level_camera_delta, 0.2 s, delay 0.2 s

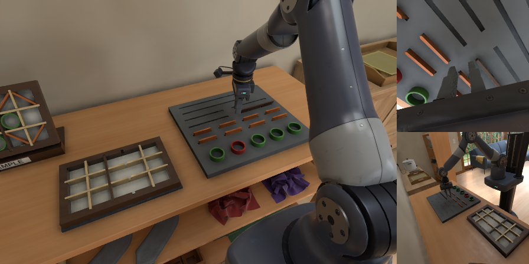R 150 533 706, 0 100 0, -1 0 100, 22. Base. Camera 605, 0 68 73, 100 0 0

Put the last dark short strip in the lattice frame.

R586502557501473500500 B500500500
